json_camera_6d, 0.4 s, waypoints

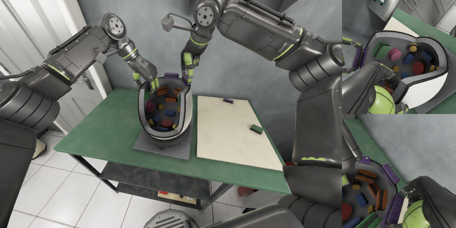R 63 -152 466, 2 80 59, -18 -58 79, 40, tips 15 10 124, 15 85 125, 6 45 63, -10 43 56, -22 42 51. L -105 -103 490, -12 53 84, -95 -32 6, 26, tips 12 -22 124, 20 -63 124, 6 -63 124, -10 -43 56, -22 -42 51. Base. Camera 501, 0 -73 -68
{"right": {"position": [0.063, -0.152, 0.466], "rotation": [-0.984, 0.118, -0.133, -0.177, -0.582, 0.793], "gripper": 0.040, "thumb": [0.015, 0.010, 0.124], "index": [0.015, 0.085, 0.125], "middle": [0.006, 0.045, 0.063], "ring": [-0.010, 0.043, 0.056], "little": [-0.022, 0.042, 0.051]}, "left": {"position": [-0.105, -0.103, 0.490], "rotation": [-0.298, 0.788, -0.538, -0.947, -0.317, 0.060], "gripper": 0.026, "thumb": [0.012, -0.022, 0.124], "index": [0.020, -0.063, 0.124], "middle": [0.006, -0.063, 0.124], "ring": [-0.010, -0.043, 0.056], "little": [-0.022, -0.042, 0.051]}, "base": [0.000, 0.000, 0.000]}

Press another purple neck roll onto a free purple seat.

{"right": {"position": [0.063, -0.157, 0.462], "rotation": [-0.984, 0.121, -0.133, -0.179, -0.579, 0.795], "gripper": 0.025, "thumb": [0.017, 0.036, 0.120], "index": [0.017, 0.058, 0.121], "middle": [0.006, 0.045, 0.063], "ring": [-0.010, 0.043, 0.056], "little": [-0.022, 0.042, 0.051]}, "left": {"position": [-0.104, -0.100, 0.490], "rotation": [-0.307, 0.783, -0.540, -0.944, -0.323, 0.067], "gripper": 0.012, "thumb": [0.016, -0.075, 0.096], "index": [0.020, -0.040, 0.114], "middle": [0.005, -0.039, 0.111], "ring": [-0.010, -0.042, 0.056], "little": [-0.021, -0.041, 0.051]}, "base": [0.000, 0.000, 0.000]}
